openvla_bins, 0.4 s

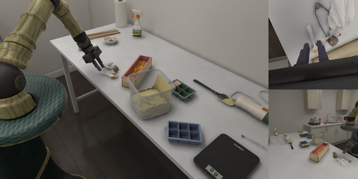R -207 -137 1216, 45 74 50, 52 -68 52, 22. Camera 709, 0 -78 -63

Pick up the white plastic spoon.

131 133 130 128 127 127 51
